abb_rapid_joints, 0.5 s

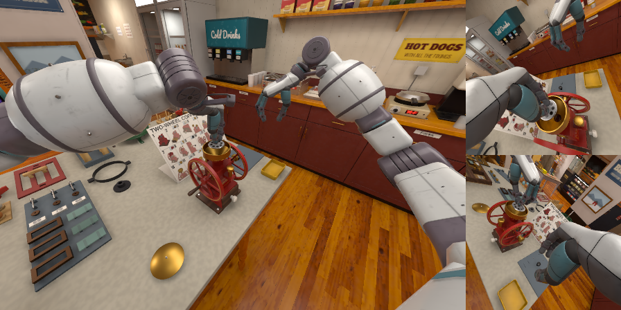R joints 84 57 -26 90 94 -95 -34, 722 -415 334, 0 0 -100, 50 87 1, 42, tips 22 27 153, 34 89 155, 9 90 155. L joints 116 23 -77 112 59 -79 58, 668 -153 322, 8 -5 -100, -85 51 -9, 0, tips 22 -49 152, 33 -65 154, 8 -69 154. Torso joints 451. Base. Head -22 37. Camera 211 -32 601, 74 -30 -61, -38 -93 0
T_ROB_R: MoveAbsJ [84.1,57.1,-26.1,90.4,94.2,-94.8,-34.2], vmax, fine, tool0;
T_ROB_R: g_MoveTo 42.2;
T_ROB_R: Set_thumb [21.6,26.7,153.2];
T_ROB_R: Set_index [33.7,89.0,154.8];
T_ROB_R: Set_middle [9.4,89.6,154.9];
T_ROB_L: MoveAbsJ [116.0,23.0,-77.2,112.0,59.1,-78.9,58.1], vmax, fine, tool0;
T_ROB_L: g_MoveTo 0.0;
T_ROB_L: Set_thumb [21.7,-48.7,152.5];
T_ROB_L: Set_index [33.2,-64.9,153.9];
T_ROB_L: Set_middle [8.5,-68.8,154.0];
Set_torso [450.7];
Set_base [0.0,0.0,0.0];
Set_head [-22.1,37.3];

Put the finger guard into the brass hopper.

T_ROB_R: g_MoveTo 42.1;
T_ROB_R: Set_thumb [21.4,26.1,153.3];
T_ROB_R: Set_middle [9.4,90.3,154.9];
T_ROB_L: MoveAbsJ [114.9,22.9,-78.7,113.0,56.4,-79.2,58.8], vmax, fine, tool0;
T_ROB_L: Set_thumb [22.6,-56.6,150.0];
T_ROB_L: Set_index [32.0,-60.8,152.3];
T_ROB_L: Set_middle [8.2,-64.2,152.0];
Set_base [0.0,-0.1,0.0];
